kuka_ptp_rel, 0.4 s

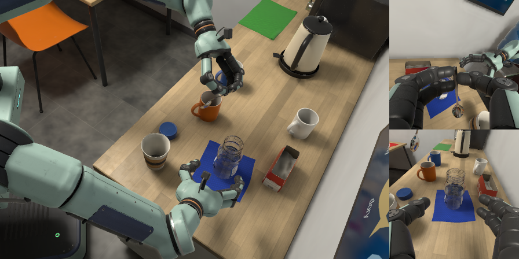R joints 12 41 -18 84 51 66 -51, 768 -306 161, 56 66 -50, 77 -64 1, 100, tips 0 -62 176, 15 61 178, -15 61 178. L joints -11 61 4 44 22 66 12, 826 -128 297, 22 -87 -45, -85 -40 35, 1, tips 0 15 159, 15 -9 161, -15 -8 160. Torso joints 540. Camera 547 -678 941, 20 55 -81, 97 -20 11

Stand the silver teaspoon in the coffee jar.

R: PTP_REL {A1 -0.02, A2 -0.04, A3 0.00, A4 0.07, A5 0.02, A6 -0.03, A7 -0.02}
R: GRIP(100.0)
L: PTP_REL {A1 2.05, A2 7.55, A3 11.17, A4 -4.61, A5 6.07, A6 -6.51, A7 -19.90}
L: GRIP(0.0)
